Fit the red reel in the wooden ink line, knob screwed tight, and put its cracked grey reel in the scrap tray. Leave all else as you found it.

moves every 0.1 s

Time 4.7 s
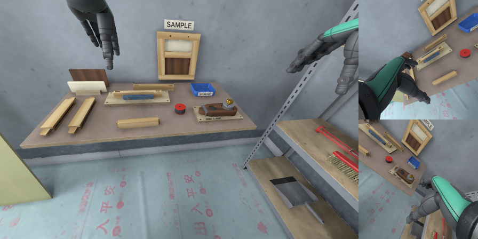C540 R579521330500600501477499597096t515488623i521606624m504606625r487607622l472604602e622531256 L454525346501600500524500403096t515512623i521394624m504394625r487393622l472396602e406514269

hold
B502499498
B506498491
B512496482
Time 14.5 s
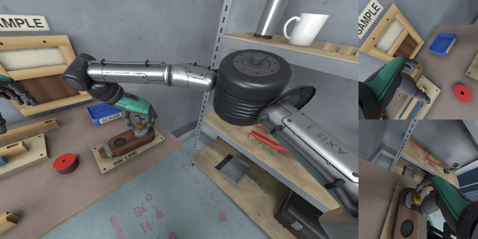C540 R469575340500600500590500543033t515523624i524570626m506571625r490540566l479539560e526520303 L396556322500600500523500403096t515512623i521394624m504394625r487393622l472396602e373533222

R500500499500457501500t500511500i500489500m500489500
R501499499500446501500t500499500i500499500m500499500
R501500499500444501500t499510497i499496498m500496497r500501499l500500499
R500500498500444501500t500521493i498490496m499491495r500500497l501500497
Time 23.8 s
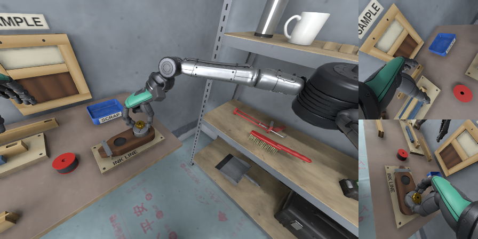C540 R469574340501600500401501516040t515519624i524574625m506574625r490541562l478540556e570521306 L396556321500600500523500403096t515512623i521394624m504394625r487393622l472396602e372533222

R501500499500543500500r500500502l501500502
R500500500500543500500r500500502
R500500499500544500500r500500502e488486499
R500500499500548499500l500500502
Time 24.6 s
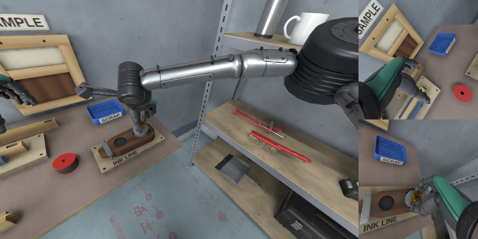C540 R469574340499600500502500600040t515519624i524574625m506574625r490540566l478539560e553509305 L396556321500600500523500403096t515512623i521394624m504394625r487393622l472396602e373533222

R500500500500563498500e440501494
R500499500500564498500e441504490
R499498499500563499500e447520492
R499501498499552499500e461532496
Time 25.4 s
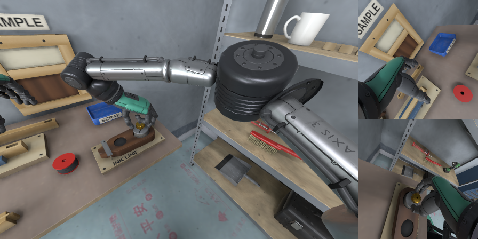C540 R469574340500600500592500539040t515519624i524574625m506574625r490540566l478539560e525517302 L396556321500600500523500403096t515512623i521394624m504394625r487393622l472396602e372533222

R500500500500499500500t500505500i500496500m500495500
R500500500500497500500t500511500i500490500m500490500
R500500499500485500500t500512500i500489500m500488500
R500500499500463501500t500508500i500490500m500493500
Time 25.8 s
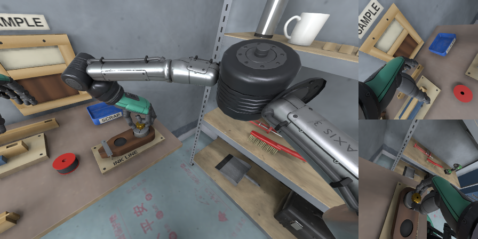C540 R469574340500600500589500547026t515525625i524566625m506566626r490540566l478539560e527517302 L396556321500600500523500403096t515512623i521394624m504394625r487393622l472396602e373533222

R501500499500446501500t500503499i499501500m500501499r500500499
R501500499499439501500t500509497i499499499m500498498r500500497l501500498e552486508
R500500499499438500500t500516495i498495498m500495497
R500499499500438501500i499493498r500500497l501500497e558495502
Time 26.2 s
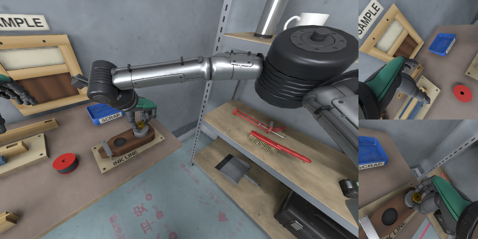C540 R469575340500600499527500596024t516528624i523568625m506566625r490540564l479540558e546512306 L396556321500600500523500403096t515512623i521394624m504394625r487393622l472396602e373533222

R500499499500437501500t500516495i499489497m500492497r500500497
R500499499500437501500t500515496r500500497l500500498e552509498
R500499499500440501500m500491497r500500497l500500498
R499498499499447502500r500500497l500500498
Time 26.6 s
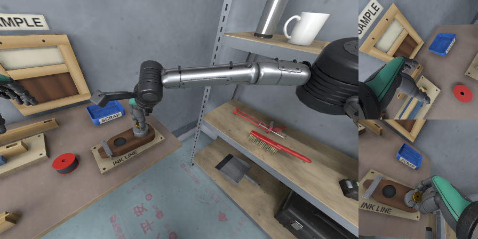C540 R469574340501600500443500582023t516529624i524567625m506566625r490540560l479540555e567515305 L396556321500600500523500403096t515512623i521394624m504394625r487393622l472396602e372533222

R499498498499452502500e519517499
R500498498499454502500r500501498l500501498
R499498499500454501500
R499498499499453501500
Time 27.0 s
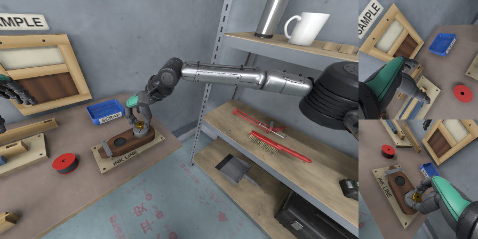C540 R469575340501600501404500528023t514528624i524566625m506566625r490541558l479540553e571523305 L396556321500600500523500403096t515512623i521394624m504394625r487393622l472396602e373533221

R499498499499451501500t502515496r499501499l500501498
R500498499499448501500
R500498499500443501500
R500498499500440501500t502516495i499491497r500501499e438506504
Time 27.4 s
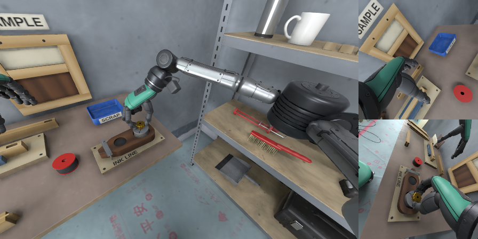C540 R469575340500600500410500456023t514528624i524566625m506565625r490541557l478541551e559533308 L396556321500600500523500403096t515512623i521394624m504394625r487393622l472396602e373533221

R500498499500441501500
R500498499501445500500
R500499499501454500500
R500498499501474499500
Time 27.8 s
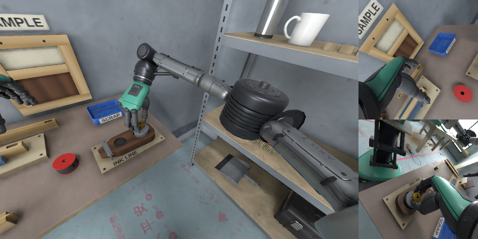C540 R469575340499600500466499406023t515527624i524566625m506565625r490542556l478541551e531532306 L396556321500600500523500403096t515512623i521394624m504394625r487393622l472396602e373533222

R501498500501491499500
Ri498493498m500494498r500501499
R501498500
Rt501511498i499495499m500495499
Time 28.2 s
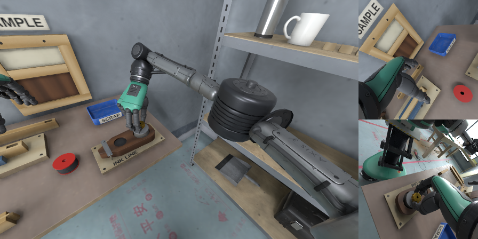C540 R469575340499600500473500404023t515527624i524566625m506565625r490543556l478541551e527531304 L396556321500600500523500403096t515512623i521394624m504394625r487393622l472396602e373533222

R501498499500502499500t500502500i500498500m500499500r500499500
R501499500500510499500t500499500i501500500m500500499
R501499500500528500500t500499499i500501499m500501499e542502513
R501499500500544500500t500499499i500502499m500502499
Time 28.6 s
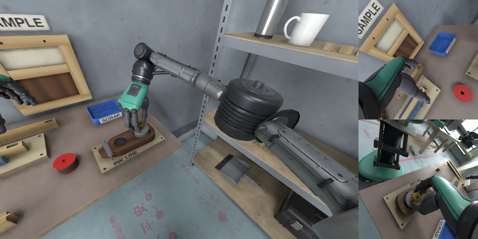C540 R469575340500600500457501410026t515525624i525567625m506566625r490542556l478541551e534532307 L396556321500600500523500403096t515512623i521394624m504394625r487393622l472396602e373533222

R502499499500554500500t501498500i500502500m500503500
R501499499500559500500t501494500i500507500m500508500r500499502l500499501e571499502
R500499499500560501500t500495500r500499503l501498505
R500499498500557501500i499504500r500499507l500499504e550481493
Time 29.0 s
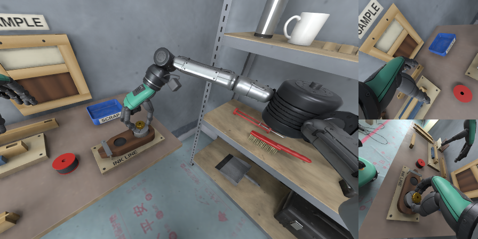C540 R469574340501600500405502468038t516520624i524573625m506574625r490541558l478540553e561531308 L396556321500600500523500403096t515512623i521394624m504394625r487393622l472396602e372533222

R500500498500553501500m500501500l500499503
R500500499500549501500i500500501l500500502e522470492
R500500499500546501500r500500502
R500499499500545500500r500500502l501500502
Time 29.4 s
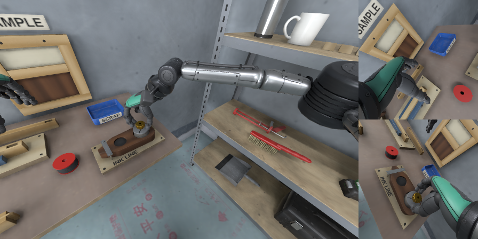C540 R469575340500600500407500537040t515519624i524574625m506575625r490540563l478540556e571520305 L396556321500600500523500403096t515512623i521394624m504394625r487393622l472396602e373533222

R500500499500546500500r500500502e493486499
R500500499500547499500r500500502l500500502
R500500500500553499500l500500502
R500500501500559499500
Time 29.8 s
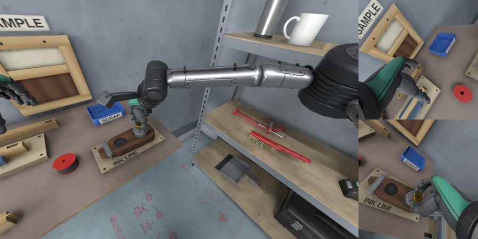C540 R469575340500600500452500587040t515519624i524574626m506575625r490540566l478539559e565515306 L396556321500600500523500403096t515512623i521394624m504394625r487393622l472396602e372533222

R500500501500563499500e449492503
R500499500500563499500
R500499500500563498500e440500497
R500500500500563498500
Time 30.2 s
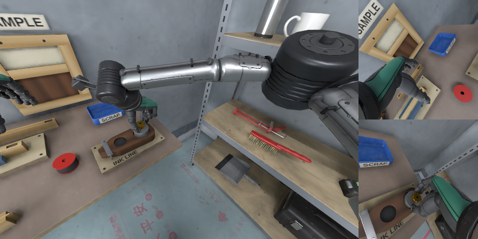C540 R469574340499600500537501593040t515519624i524574626m506575625r490540566l479539559e545513306 L396556321500600500523500403096t515512623i521394624m504394625r487393622l472396602e373533222

R499500499500563498500
R499500498499559499500
R500499498499539499500
R501500498
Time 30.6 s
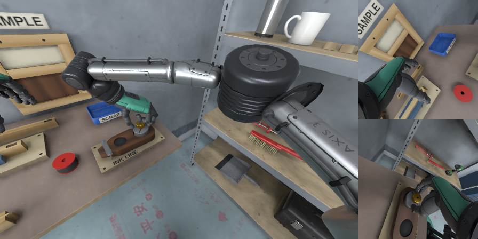C540 R469574340500600500591500541040t515519624i524574626m506575625r490540566l479539559e526519303 L396556321500600500523500403096t515512623i521394624m504394625r487393622l472396602e373533222

hold
R500500499
Rt500502501i500496500m500498501
R499500500500498500500t500507501i500491500m500492501
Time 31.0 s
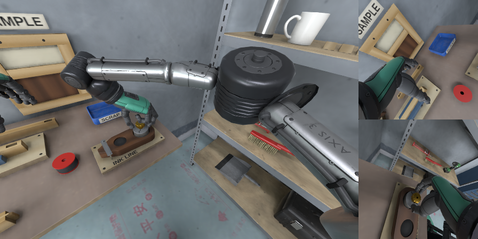C540 R469574340500600500592500539039t515520624i524573626m506574625r490540566l479539559e525520303 L396556321500600500523500403096t515512623i521394624m504394625r487393622l472396602e373533222

R500500500500492500500t500511500i500487500m500488500e504492500
R501499500500473500500t500512500i500494500m500488500e520480502
R501499500500452501500t500500499i499499499m500497499
R501500499500440501500t500507498i499495498m500497498r500500499
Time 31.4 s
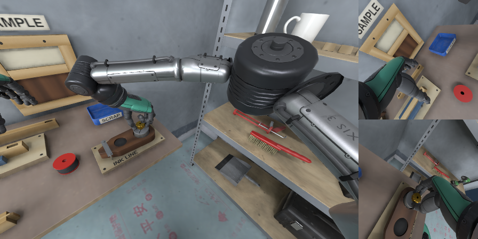C540 R469575340500600500572500569026t516525625i524566626m506565627r490540566l479539559e533514304 L396556321500600500523500403096t515512623i521394624m504394625r487393622l472396602e373533222

R501499499500438501500t500514496i499491498m500495497r500500497l500500498
R500499499500438501500t500519495i499488497m500493497l501500497
R499499498499437501500r500500497e555504502
R499499498499437501500r500500497l501501498
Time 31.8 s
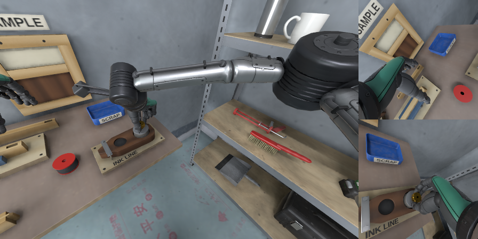C540 R469575340500600500491500600023t515527624i525566626m506565625r490540563l479539557e556513306 L396556321500600500523500403096t515512623i521394624m504394625r487393622l472396602e373533222

R500499497500439501500t501516495r500500497l500500498e545512497
R500498497500444501500r500500497l500500498
R500498498500450502500
R499498498499453502500t503515496i497487496m499491496r500501497l500501498
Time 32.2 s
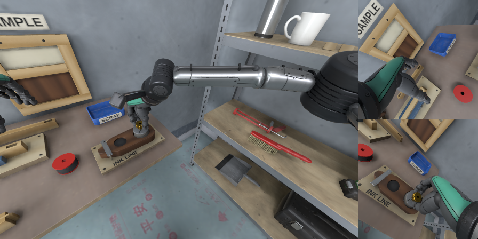C540 R469575340501600501422500563023t514528624i525566626m506566626r490540560l479540554e571519305 L396556321500600500523500403096t515512623i521394624m504394625r487393622l472396602e373533221

R499498498499454501500
R499498499499454501500e493517504
R500498499499452501500r499501498l500501498
R500498499499449500500
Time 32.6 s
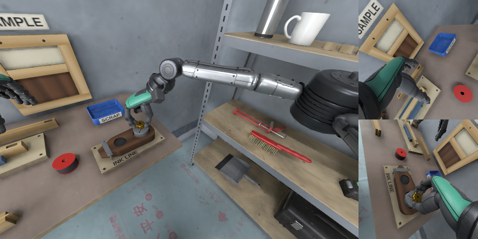C540 R469575340501600501400500501023t515528624i524566626m505565625r490541557l479541552e569527307 L396556321500600500523500403096t515512623i521394624m504394625r487393622l472396602e373533222

R500498499499445500500e458516507
R500498499500441501500
R500498499500440501500m501493498r500502500
R500498499500444501500
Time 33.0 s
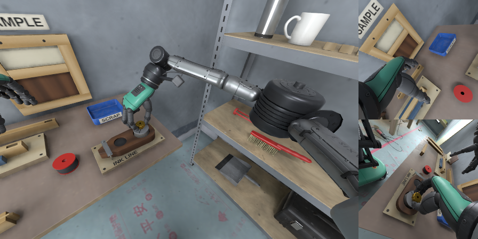C540 R469575340500600500430500428023t516527624i524566626m506565625r490542556l478542551e548532309 L396556321500600500523500403096t515512623i521394624m504394625r487393622l472396602e373533222

R500498500500449500500
R500498499501465499500
R501498499501485499500
hold
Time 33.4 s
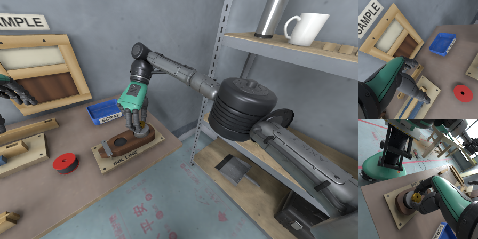C540 R469575340499600500473499404023t517527625i524565626m506564625r490543556l478542551e527531304 L396556321500600500523500403096t515512623i521394624m504394625r487393622l472396602e373533222

Rt499517495i498489497m500495498
R501498500t499515496i498491497
R501498500500501499500t500506499i499496499m500498499
R500498500500504500500t501500500i501500500m500499500
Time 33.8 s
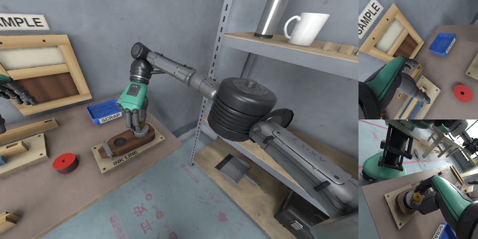C540 R469575340500600500473500404024t516527625i524566626m506565625r490543556l478542551e527531304 L396556321500600500523500403096t515512623i521394624m504394625r487393622l472396602e373533222

R500498500500520500500t501499500i500501500m500501500e532499510
R501499500501538500500t501498500i500501500m500502500
R503500499500551500500t500498500i499502500m500502500
R502499499500558500500t500496500i500505500m500505500e573499505
